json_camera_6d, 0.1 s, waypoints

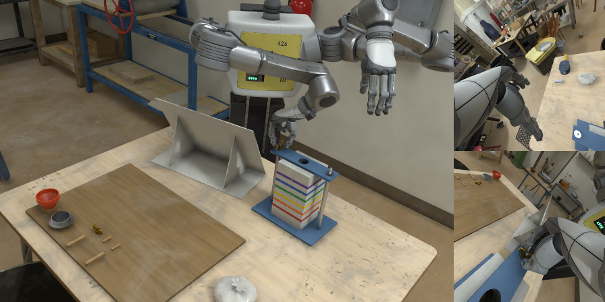R 172 -24 1394, -6 85 53, -87 -30 39, 15, tips 15 30 134, 26 62 136, 7 60 136, -11 44 72. L 357 -133 1091, -6 85 53, -2 -53 85, 104, tips 9 10 133, 25 -112 135, 6 -113 135, -11 -113 131. Base. Camera 953, 6 -85 -52
{"right": {"position": [0.172, -0.024, 1.394], "rotation": [-0.487, 0.437, -0.756, -0.872, -0.299, 0.388], "gripper": 0.015, "thumb": [0.015, 0.030, 0.134], "index": [0.026, 0.062, 0.136], "middle": [0.007, 0.060, 0.136], "ring": [-0.011, 0.044, 0.072]}, "left": {"position": [0.357, -0.133, 1.091], "rotation": [-0.998, -0.039, -0.042, -0.015, -0.527, 0.849], "gripper": 0.104, "thumb": [0.009, 0.010, 0.133], "index": [0.025, -0.112, 0.135], "middle": [0.006, -0.113, 0.135], "ring": [-0.011, -0.113, 0.131]}, "base": [0.000, 0.000, 0.000]}

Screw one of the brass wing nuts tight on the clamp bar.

{"right": {"position": [0.173, -0.023, 1.394], "rotation": [-0.496, 0.433, -0.753, -0.866, -0.302, 0.397], "gripper": 0.000, "thumb": [0.019, 0.064, 0.121], "index": [0.023, 0.044, 0.128], "middle": [0.006, 0.045, 0.126], "ring": [-0.011, 0.044, 0.068]}, "left": {"position": [0.358, -0.133, 1.091], "rotation": [-0.998, -0.039, -0.042, -0.016, -0.526, 0.850], "gripper": 0.104, "thumb": [0.009, 0.010, 0.133], "index": [0.025, -0.112, 0.135], "middle": [0.006, -0.113, 0.135], "ring": [-0.011, -0.113, 0.131]}, "base": [0.000, 0.000, 0.001]}
